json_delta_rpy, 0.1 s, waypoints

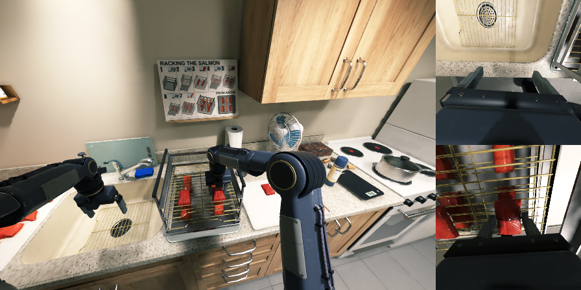R 528 -77 325, 0 0 -100, 0 -100 0, 58. L 462 369 358, 0 0 -100, 0 -100 0, 110. Base. Head -8 32. Camera 62 -11 888, 84 -12 -53, -14 -99 0

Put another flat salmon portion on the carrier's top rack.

{"right": {"position": {"x": -0.3, "y": 0.2, "z": -0.9}, "rotation": {"roll": 0.2, "pitch": 0.3, "yaw": 0.1}, "grip": 0.68}, "left": {"position": {"x": 0.4, "y": -0.1, "z": 0.0}, "rotation": {"roll": 0.1, "pitch": -0.1, "yaw": 0.2}}, "base": {"forward": -0.2, "left": 0.1, "turn_left": 0.0}, "head": {"pan": -0.2, "tilt": 0.0}}
